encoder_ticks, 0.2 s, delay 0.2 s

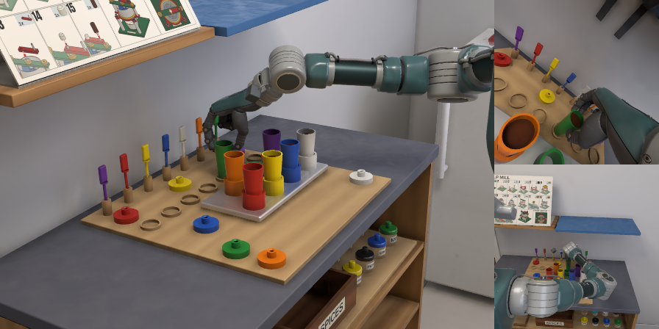R joints 56 43 -57 86 38 -56 38, 694 -202 84, 18 1 -98, 98 6 18, 34, tips 15 21 125, 24 70 125, 6 70 125, -10 40 66, -22 39 59. Torso joints 691. Base. Camera -54 961 613, 47 -79 -38, -86 -50 -2
2685,2541,1400,3025,2481,1410,2479,34,15,21,125,24,70,125,6,70,125,-10,40,66,-22,39,59,691,0,0,2048

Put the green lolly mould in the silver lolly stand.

2689,2542,1402,3030,2484,1403,2478,17,16,37,121,23,62,124,6,61,123,-10,40,60,-20,39,55,691,0,0,2048
